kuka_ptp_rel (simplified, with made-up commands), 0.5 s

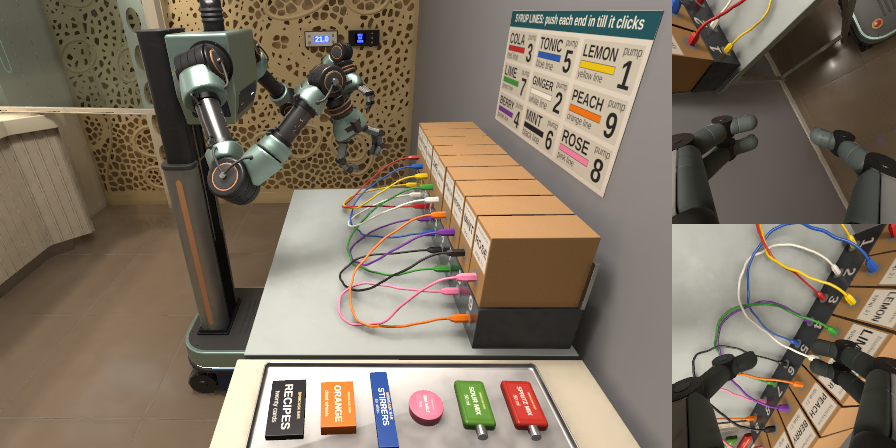R joints 19 40 126 53 -108 -5, 493 -300 242, 40 17 -90, 74 52 43, 53, tips 0 -36 133, 12 34 134, -12 34 134. L joints 22 39 120 59 -109 -6, 496 295 240, 32 -26 -91, -75 51 -41, 52, tips 0 35 133, 12 -34 134, -12 -34 134. Torso joints 722. Base. Camera 451 -1291 592, -4 88 -47, 100 3 -3

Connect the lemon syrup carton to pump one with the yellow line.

R: PTP_REL {A1 -0.07, A2 0.19, A3 0.24, A4 0.17, A5 0.03, A6 0.22}
R: GRIP(53.0)
L: PTP_REL {A1 -0.04, A2 1.14, A3 0.27, A4 0.81, A5 0.04, A6 1.11}
L: GRIP(53.2)
